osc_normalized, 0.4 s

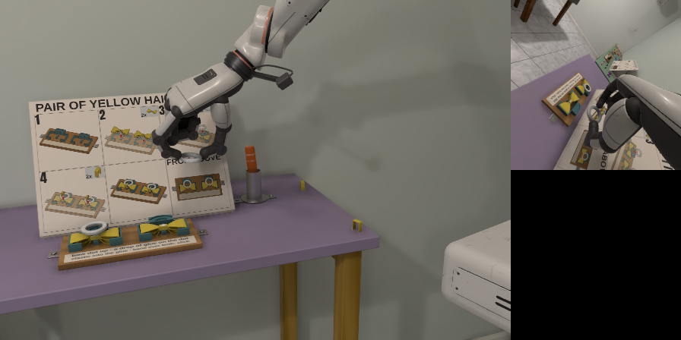R 696 286 142, 29 7 -95, 11 99 11, 20, tips 24 38 154, 24 96 156, 9 63 93, -14 60 82, -31 58 75. Base. Camera -153 652 393, 82 -50 -29, -53 -85 -3

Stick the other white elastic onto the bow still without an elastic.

[-0.003, 0.374, -0.437, -0.112, 0.133, 0.046, 0.92, 0.000, 0.000, 0.000, 0.000, 0.000, 0.000, 0.000, 0.000, -0.007, 0.001, 0.004, -0.009, -0.001, 0.002, -0.008, 0.000, 0.000, 0.000]
